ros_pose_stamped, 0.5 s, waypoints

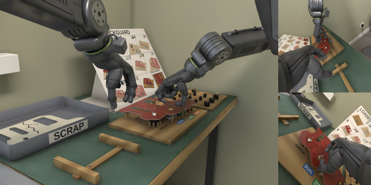R 442 -30 42, 6 4 -100, 87 50 7, 14, tips 14 21 91, 14 59 91, 6 36 62, -8 33 55, -18 33 50. L 383 178 108, 0 0 -100, -38 92 0, 40, tips 13 -13 104, 20 -66 105, 6 -65 105, -8 -34 56, -18 -33 50. Base. Camera -68 461 273, 78 -57 -26, -59 -81 1
right_pose: {position: {x: 0.4416, y: -0.0296, z: 0.0423}, orientation: {x: 0.501, y: 0.865, z: 0.030, w: 0.014}}
right_gripper: {position: 0.0143}
right_thumb: {thumb_x: 0.0139, thumb_y: 0.0206, thumb_z: 0.0908}
right_index: {index_x: 0.0145, index_y: 0.0588, index_z: 0.0911}
right_middle: {middle_x: 0.0055, middle_y: 0.0362, middle_z: 0.0618}
right_ring: {ring_x: -0.0082, ring_y: 0.0335, ring_z: 0.0554}
right_little: {little_x: -0.0183, little_y: 0.0329, little_z: 0.0499}
left_pose: {position: {x: 0.3834, y: 0.1780, z: 0.1079}, orientation: {x: 0.194, y: -0.981, z: 0.000, w: 0.002}}
left_gripper: {position: 0.0398}
left_thumb: {thumb_x: 0.0128, thumb_y: -0.0131, thumb_z: 0.1043}
left_index: {index_x: 0.0196, index_y: -0.0657, index_z: 0.1052}
left_middle: {middle_x: 0.0055, middle_y: -0.0653, middle_z: 0.1049}
left_ring: {ring_x: -0.0079, ring_y: -0.0339, ring_z: 0.0556}
left_little: {little_x: -0.0177, little_y: -0.0326, little_z: 0.0500}
base: {forward: 0.0000, left: 0.0000, turn_left: 0.000}

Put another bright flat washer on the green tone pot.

right_pose: {position: {x: 0.5168, y: -0.1644, z: 0.0638}, orientation: {x: 0.590, y: 0.806, z: 0.028, w: 0.019}}
right_thumb: {thumb_x: 0.0138, thumb_y: 0.0207, thumb_z: 0.0908}
right_index: {index_x: 0.0144, index_y: 0.0588, index_z: 0.0911}
right_middle: {middle_x: 0.0056, middle_y: 0.0362, middle_z: 0.0619}
right_little: {little_x: -0.0174, little_y: 0.0331, little_z: 0.0501}
left_pose: {position: {x: 0.3834, y: 0.1778, z: 0.1080}, orientation: {x: 0.194, y: -0.981, z: 0.000, w: 0.001}}
left_gripper: {position: 0.0394}
left_thumb: {thumb_x: 0.0130, thumb_y: -0.0128, thumb_z: 0.1043}
left_index: {index_x: 0.0196, index_y: -0.0651, index_z: 0.1052}
left_middle: {middle_x: 0.0050, middle_y: -0.0661, middle_z: 0.1049}
left_ring: {ring_x: -0.0087, ring_y: -0.0339, ring_z: 0.0558}
left_little: {little_x: -0.0175, little_y: -0.0326, little_z: 0.0501}
